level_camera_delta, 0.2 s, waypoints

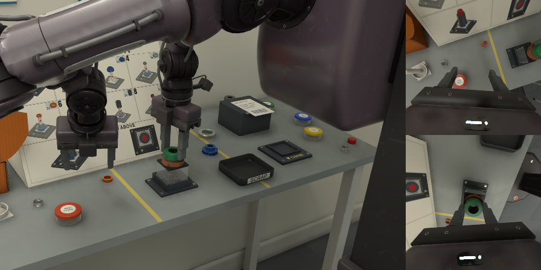R -30 503 985, -1 100 0, 75 1 -66, 41. L -198 483 867, -9 90 42, 98 0 21, 75. Base. Camera 594, 3 42 91, 100 -7 0

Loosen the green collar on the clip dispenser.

R500500499500446499485 L500500500500500500500 B500500500
